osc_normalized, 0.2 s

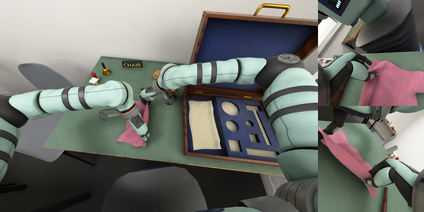R 489 -3 46, 0 0 -100, 22 97 0, 0, tips 15 33 105, 18 45 104, 4 43 103. L 338 32 44, 0 0 -100, 77 64 0, 7, tips 16 -36 104, 18 -68 105, 4 -43 103. Base. Head -7 44. Camera 202 -10 487, 52 -9 -85, -12 -99 3

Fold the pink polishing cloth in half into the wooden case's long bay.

[-0.038, -0.185, -0.060, 0.000, 0.000, 0.000, 1.00, 0.000, 0.000, 0.000, 0.000, 0.000, 0.000, 0.000, 0.000, 0.000, -0.045, -0.187, -0.065, 0.011, -0.005, 0.105, 0.84, 0.000, 0.000, 0.000, 0.000, 0.000, 0.000, 0.000, 0.000, 0.000, 0.000, 0.000, 0.000, 0.000, 0.000]
